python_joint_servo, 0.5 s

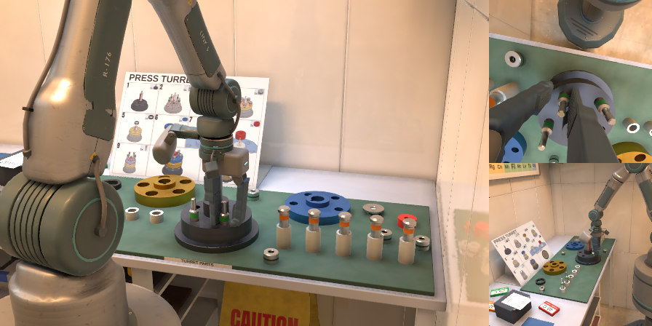R joints -4 18 128 1 33 -7, 438 34 72, 1 1 -100, -18 98 1, 31. Torso joints 44. Base. Camera -405 -563 556, 80 50 -34, 53 -85 -1
arm.servo_j([-0.077, 0.321, 2.240, 0.017, 0.568, -0.115])
arm.gripper.move(0.031)
torso.move(0.044)
base.move(0.000, 0.000, 0.000)

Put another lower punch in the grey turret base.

arm.servo_j([-0.085, 0.199, 2.201, 0.013, 0.729, -0.111])
